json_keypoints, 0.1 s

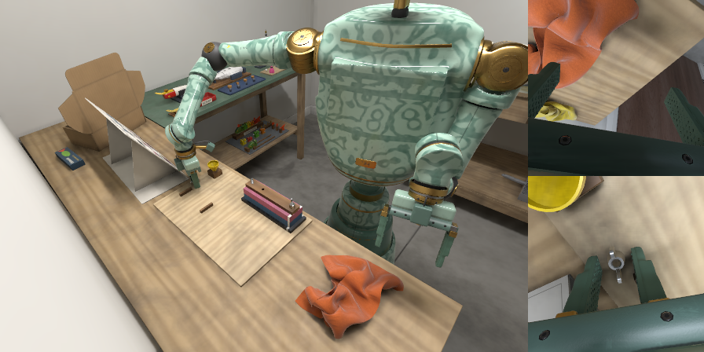R 325 -551 22, -1 1 -100, 54 84 0, 32. L 419 156 143, 42 0 -91, 0 100 0, 110. Base. Camera 891 101 677, -66 -41 -62, -48 87 -7
{"right": {"points": [325.8, -551.9, 142.2, 310.8, -573.0, 22.1, 339.2, -528.9, 22.3]}, "left": {"points": [368.4, 155.7, 252.5, 418.6, 221.2, 143.8, 418.6, 91.2, 143.2]}, "base": [0.0, 0.0, 0.000]}

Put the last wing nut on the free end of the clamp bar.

{"right": {"points": [325.7, -551.0, 141.7, 319.5, -558.8, 21.7, 330.6, -541.6, 21.8]}, "left": {"points": [368.4, 155.8, 252.4, 418.6, 221.3, 143.7, 418.7, 91.3, 143.1]}, "base": [0.1, 0.0, 0.000]}
